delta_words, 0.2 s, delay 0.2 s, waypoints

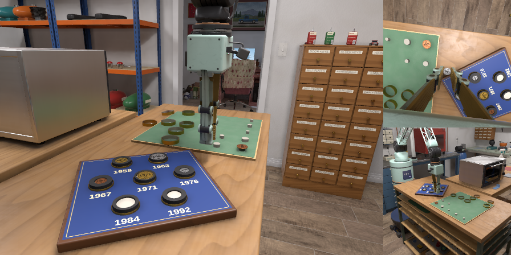R 48 213 598, 1 100 3, -32 3 -95, 24. Base. Camera 1155, 1 31 95, 100 -2 0

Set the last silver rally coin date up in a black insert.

R left 46 down 1 near 116 tipnear 2 cw 21 tipleft 1 close 5 B500500500
